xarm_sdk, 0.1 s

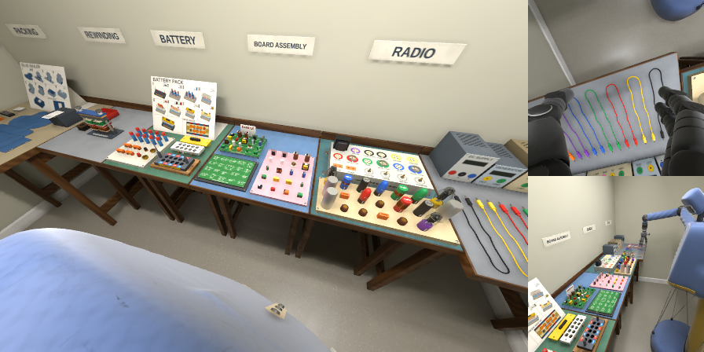R 731 -546 980, 0 0 -100, 0 100 0, 142, tips 0 -83 177, 15 81 179, -15 81 179. Base. Head 39 47. Camera 118 42 1419, 53 43 -73, 63 -78 -1
arm.set_servo_cartesian([731.4, -546.4, 980.0, 179.9, -0.1, 180.0])
arm.set_gripper_position(795)
arm.move_thumb(0.0, -83.4, 177.2)
arm.move_index(15.2, 81.4, 178.8)
arm.move_middle(-15.2, 81.4, 178.8)
base.move(0.0, 0.0, 0.0)
head.move(38.8, 46.5)

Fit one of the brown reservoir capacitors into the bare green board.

arm.set_servo_cartesian([724.1, -521.2, 998.0, 180.0, -0.1, 180.0])
arm.set_gripper_position(708)
arm.move_thumb(0.0, -75.5, 176.2)
arm.move_index(15.2, 71.5, 177.8)
arm.move_middle(-15.2, 71.5, 177.8)
